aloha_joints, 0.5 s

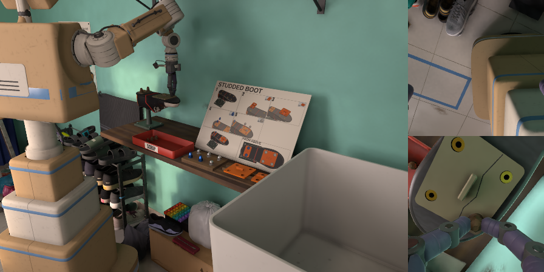R joints 121 31 -131 80 -70 28 130, 462 -349 940, 0 0 -100, 100 8 0, 8, tips 0 -13 145, 0 12 146. L joints 3 16 -35 120 34 -115 94, 272 218 727, 0 0 -100, 0 -100 0, 126, tips 0 75 146, 0 -74 147. Torso joints 460. Base. Camera -911 -860 1269, 91 24 -35, 25 -97 0
[0.046, 0.283, -0.608, 2.094, 0.592, -2.008, 1.647, 1.00, 0.000, 0.075, 0.146, 0.000, -0.074, 0.147, 2.117, 0.550, -2.282, 1.400, -1.227, 0.493, 2.273, 0.06, 0.000, -0.013, 0.145, 0.000, 0.012, 0.146, 0.460, 0.000, 0.000, 0.000]

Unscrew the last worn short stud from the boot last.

[0.044, 0.283, -0.607, 2.093, 0.593, -2.005, 1.646, 1.00, 0.000, 0.075, 0.146, 0.000, -0.074, 0.147, 2.131, 0.540, -2.317, 1.406, -1.196, 0.512, 1.459, 0.00, 0.000, 0.007, 0.135, 0.000, -0.018, 0.128, 0.460, 0.000, 0.000, 0.000]
